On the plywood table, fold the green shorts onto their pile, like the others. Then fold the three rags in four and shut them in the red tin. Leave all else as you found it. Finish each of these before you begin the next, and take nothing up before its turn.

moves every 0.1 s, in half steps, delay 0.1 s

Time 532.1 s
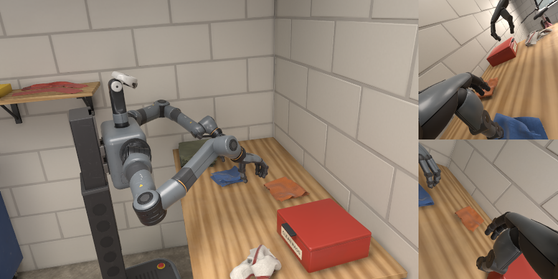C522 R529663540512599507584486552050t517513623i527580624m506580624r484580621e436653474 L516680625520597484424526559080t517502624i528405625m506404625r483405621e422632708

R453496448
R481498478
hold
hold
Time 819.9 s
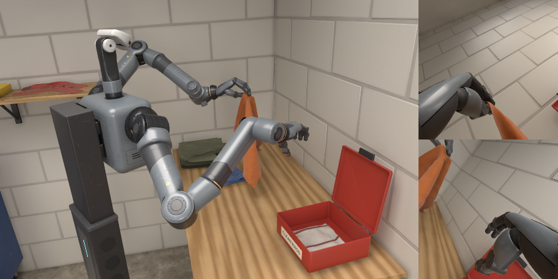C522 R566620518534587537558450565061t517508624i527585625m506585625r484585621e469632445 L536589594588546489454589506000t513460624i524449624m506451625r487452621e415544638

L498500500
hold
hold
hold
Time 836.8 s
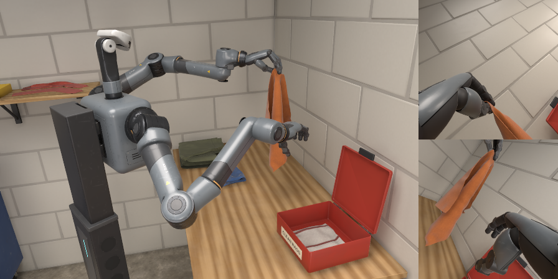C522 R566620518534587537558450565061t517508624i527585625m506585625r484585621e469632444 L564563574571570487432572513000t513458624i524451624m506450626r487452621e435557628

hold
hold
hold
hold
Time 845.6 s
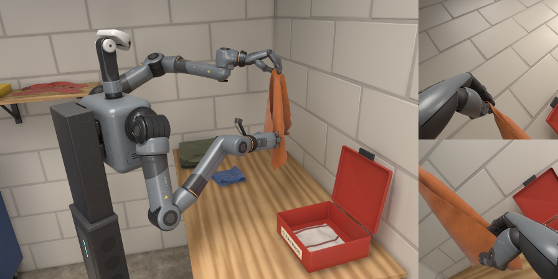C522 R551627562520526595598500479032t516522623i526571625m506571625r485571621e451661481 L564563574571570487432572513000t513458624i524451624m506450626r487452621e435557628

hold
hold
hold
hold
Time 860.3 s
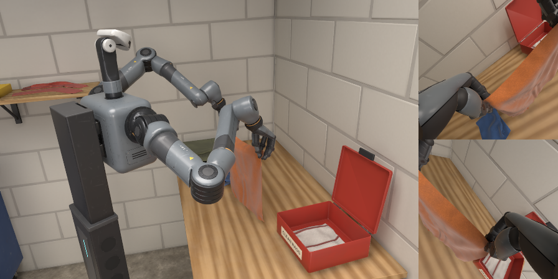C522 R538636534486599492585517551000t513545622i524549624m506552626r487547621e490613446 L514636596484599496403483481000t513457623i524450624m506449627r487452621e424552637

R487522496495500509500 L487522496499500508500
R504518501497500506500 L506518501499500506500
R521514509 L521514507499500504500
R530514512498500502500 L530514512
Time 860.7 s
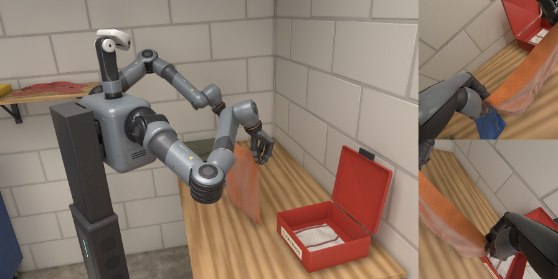C522 R538640534481598489584522550000t513545622i524549624m506552626r487547621e491612447 L514640596479598496404479481000t513456623i524450624m506449627r487452621e427555636

R530514514 L530514512498500502500
R528514512 L528514512
R528512510498500500500 L528512510500500502500
R528512510498500502500 L526514511e522514485
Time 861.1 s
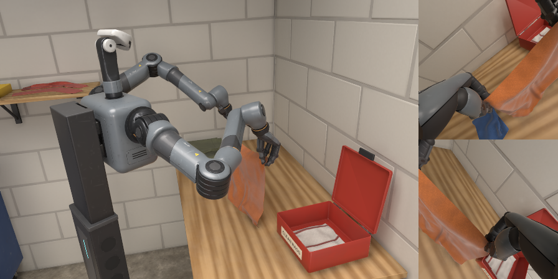C522 R545643537480597488583523550000t513545622i524549624m506552626r487547621e495611450 L520643599477597495405477481000t513456623i524450624m506448627r487452621e431559635

R528514510 L528516510500500502500
R525520509 L528520510
R523524509 L525524509500500498500
R524526511502500498500 L523524509
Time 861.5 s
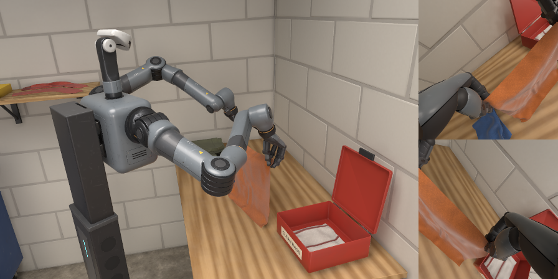C522 R550648539479597488583524550000t513545622i524549624m506552626r487547621e498612453 L526648601477597495405476482000t513456623i524450624m506448627r487452621e435563632

R524524511 L524524511
R523524509 L523526509502498498500
R523526509502500498500 L523526509
R524526511 L523526509500500498500
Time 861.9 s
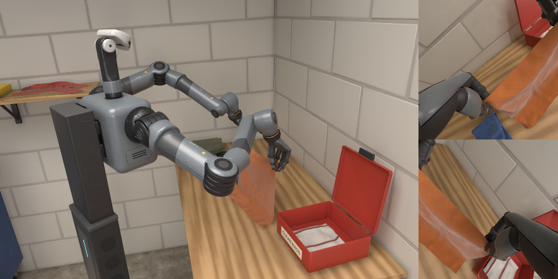C522 R556653541480597489583523550000t513545622i524549624m506552626r487547621e500614456 L531653603478597496404478481000t513456623i524450624m506448627r487452621e438569630

R523526509500500498500 L523526509
R523524509499500496500 L523524509499500496500
R523526509501500496500 L523526509501500496500
R524526511503500496500 L524526511501500496500e514520484
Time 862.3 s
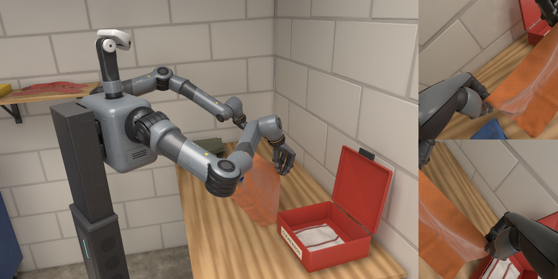C522 R561659543482598489584521550000t513545622i524549624m506552626r487547621e501617459 L537659605480598496404479481000t513456623i524450624m506448627r487452621e441575628

R523528509503500496500 L523528509501500496500
R525528509503500496500 L526528511501500494500
R525526509503500496500 L524528511501498494500
R524528511501500496500 L524528511501498494500
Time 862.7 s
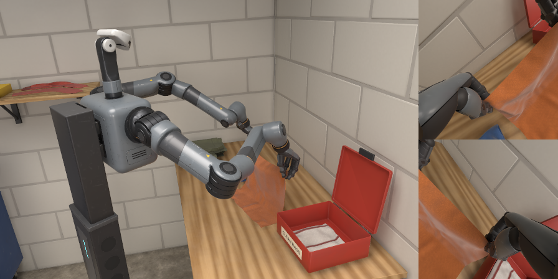C522 R567665545485599492584517551000t513545622i524549624m506552626r487547621e502620462 L542665607483599497403483481000t513457623i524450624m506449627r487452621e444581624

R524528511501500494500 L524528511501500494500
R524528511503500494500 L525528509501500494500
R523528509503500494500 L525528509501500494500
R523528509503500496500 L525528509501500494500
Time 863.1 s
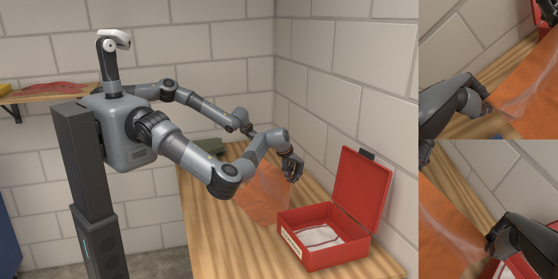C522 R572671547489599493585513551000t513545622i524548624m506552626r487547621e502623465 L548671609487599497403487481000t513457623i524450624m506449627r487452621e446588620

R521522507503500496500 L519524508501500494500
R511512505 L511512505
hold
hold
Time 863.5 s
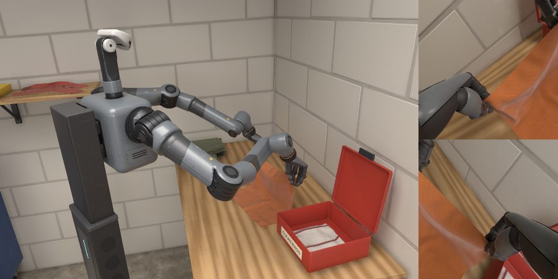C522 R575675548490599495585511552000t513545622i524548624m506552626r487547621e502625467 L551675610490599498402490481000t513457623i524450624m506449627r487452621e447592618

hold
hold
hold
hold
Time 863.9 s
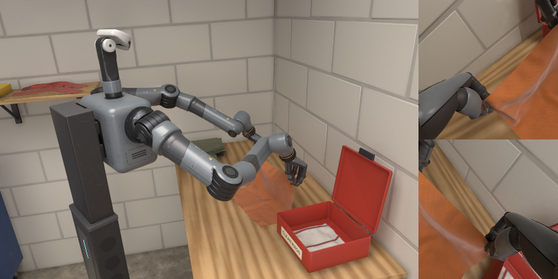C522 R575674548491599495585511552000t513545622i524548624m506552626r487547621e502625467 L551674610490599498402490481000t513457623i524450624m506449627r487452621e447592618

hold
R489506493503500494500 L487506496501498494500
R478512489507500489500 L477514491503498490500
R472516488507500489500 L470516486502500488500e486478532
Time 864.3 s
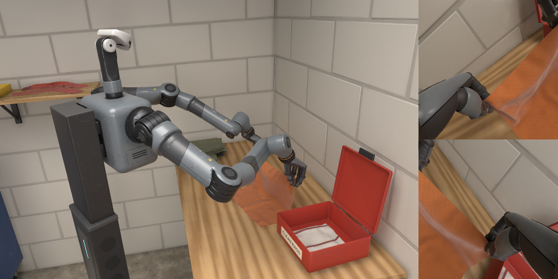C522 R573676547495600497585506552000t513545622i524548624m506552626r487547621e499626464 L549676610494600499402494480000t513457623i524450624m506449626r487452621e446590621

R472516486507500489500 L468516486502500486500e484484532
R472516486508500487500 L468516486502500486500e480496535
R470516486508500487500 L468514484502498486500
R468514484508498487500 L466514484502498486500
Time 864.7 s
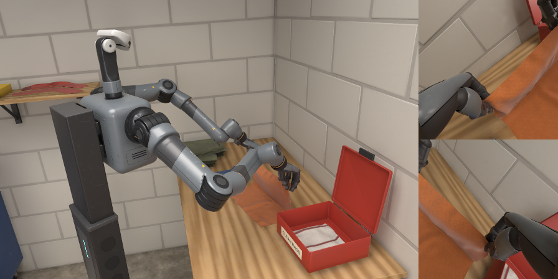C522 R567679544504600503585495552000t513544622i524548624m506552626r487547621e492629457 L542679607504600501402505480000t513457623i524450624m506449626r487452621e441589629

R470510484508498487500 L468512484502500484500
R468514484508500487500e454510472 L468512484504500483500
R470516484508500487500 L468512484504500485500
R470518484508500487500 L470516484502500486500
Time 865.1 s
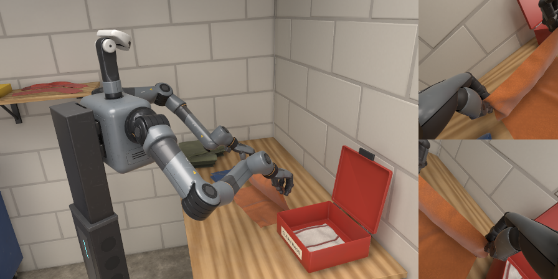C522 R561682541514599509584484552000t513544622i524548624m506552626r487547621e482631451 L535682603516599504403516480000t513457623i524450624m506449626r487452621e435595636

R472520484508500487500 L470520486502498484500
R472522486508500487500 L470520488504498483500e476536515
R472522486508498487500 L472520486504500485500
R472522486508498487500 L472522486502500486500
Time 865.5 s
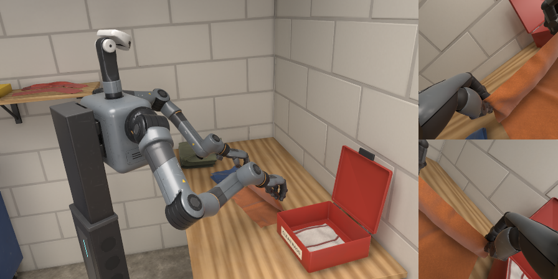C522 R555686538523596515581472551000t513544622i524548624m506552626r487547621e469637448 L529686600527596506406528480000t513457623i524450624m506449626r487452621e430603639

R474522485508500487500 L472522486502500484500
R474526487508500487500 L472524486502500484500
R476528489508500487500 L474526489504498485500
R478528487508500487500 L477528491504498485500e487536494
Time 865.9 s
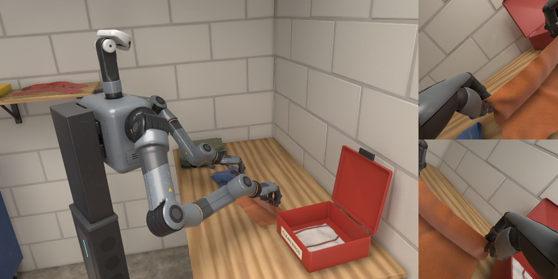C522 R550691536532592521578461550000t513544622i524548624m506552626r487547621e454643450 L524691598538592508410539480000t513457623i524450624m506449626r487452621e425612640

R478530487508500487500 L476528489504500485500e487532494
R478530489508500487500 L478528487502500486500e487534492
R478528489508500487500 L478528489502500486500e487536490
R482528488508500487500 L479528491502500486500e488534489
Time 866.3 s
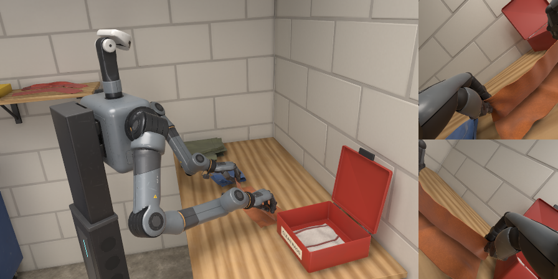C522 R545697534541587526573451547000t513544622i524548624m506552626r487547621e438650458 L519697595548587510415549481000t513457623i524451624m506449626r487452621e422619639

R483530490509500489500 L481530492504498485500e490532487
R485532494509500489500 L483530494504498485500
R485530494509500489500 L485530494502500488500
R489524493507500491500 L489524495501500490500
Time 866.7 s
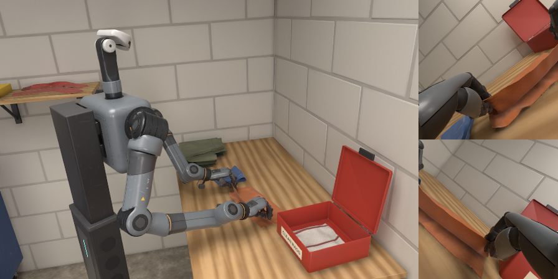C522 R542703532548582532569442544000t513544622i524548624m506551626r487547621e427654470 L516704594556582513420558482000t513457623i524451624m506449626r487452621e420626636

R491518495 L494518497501500494500
R496516497503500496500 L496514497501500496500
R496514497 L496514497501500496500
hold
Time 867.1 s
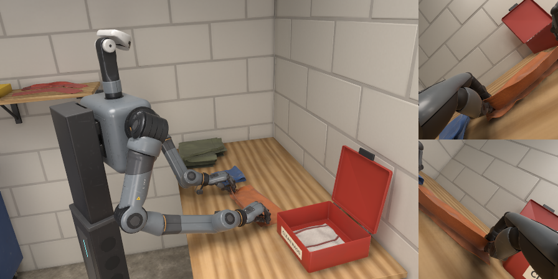C522 R541707531551579534566439543000t513544622i524548624m506551626r487547621e424655476 L514707593560579513423561483000t513457623i524451624m506449626r487452621e419630634

R498502500
hold
L500500500
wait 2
R502498502
hold
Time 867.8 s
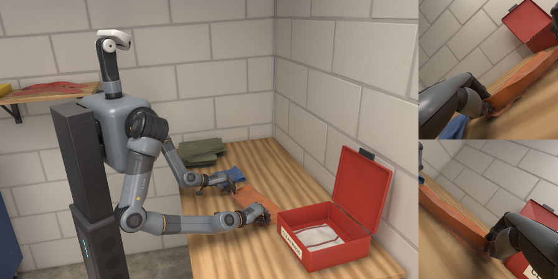C522 R540707531551579534567439543000t513544622i524548624m506551626r487547621e424655476 L514707593560579513423561483000t513457623i524451624m506449626r487452621e419630634

hold
hold
R502498500t508531483i498480490m500486492r500502500 L502498502t509465481i499517491m500513492r500498500
R504496501t506513493i500497498m500500498r499508500 L504496501t506485493i500504497m500502496r499491500
R504494501t504491501i501512501m500510499r498517500 L504496503t504509500i501488501m500494497r499485500
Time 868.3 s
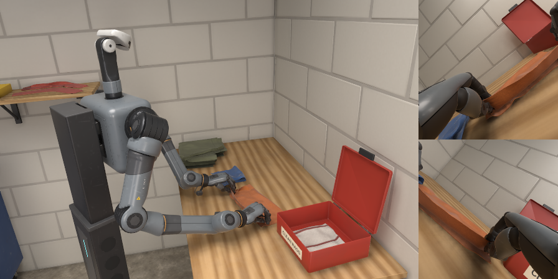C522 R541707532551579534567439543000t513543622i524548624m506552626r487549621e424656475 L515707593560579513423561483000t513456623i524450624m506448626r487450621e419630634

R504494501t503483502i502519501m500515499r499514500 L504496501t503518501i502483501m500488500r498482501
R504496501t506482502i502521500m500514498r499508499 L502494502t504520501i502482501m500485499r499489500
R502496502m500509499r499507500 L502494500t502513500i501490500m500489500r499494500
R502496502t501496500i500505500m500503500 L502496502t501504500i500497500m500495500
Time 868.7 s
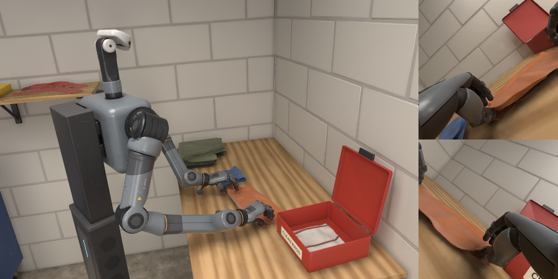C522 R542706532551579534566439543025t518526624i525568624m506568624r486564621e425656475 L515706593560579513423561483025t517474623i525432624m506433624r486434621e419629634

R502496500t499500500i500499500m500499500 L502496502i500501500
R500496500i500498500r500501500 Lt500499500m500501500
Rt499501500m500499500 L500498500
Rt500501500
